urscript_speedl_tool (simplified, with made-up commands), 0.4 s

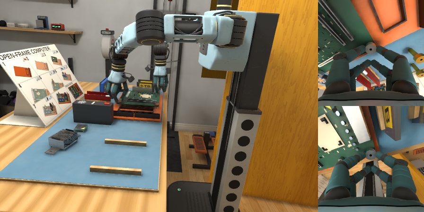R 33 339 1166, 8 100 -3, 34 0 94, 18, tips 18 -18 131, 19 17 131, -19 7 128, -19 -6 128. L -182 340 992, -8 100 4, -54 -1 -84, 19, tips 18 17 131, 19 -18 131, -19 -7 128, -19 6 128. Base. Camera 396, 2 35 94, 100 -6 0

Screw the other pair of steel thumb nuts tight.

right: speedl(in_tool([0.003, -0.017, 0.000, 0.08, -0.01, 0.99]), a=5)
right: rq_move(197)
right: set_thumb([-0.001, -0.031, 0.007])
right: set_index([0.000, 0.041, 0.011])
right: set_middle([0.000, 0.022, 0.005])
right: set_ring([0.000, -0.022, 0.005])
left: speedl(in_tool([0.009, -0.031, -0.001, 0.17, 0.00, 1.87]), a=5)
left: rq_move(242)
left: set_thumb([0.000, 0.017, 0.004])
left: set_index([0.000, -0.030, 0.010])
left: set_middle([0.000, -0.009, 0.002])
left: set_ring([0.000, 0.009, 0.002])
set_base([0.000, 0.000, 0.000])
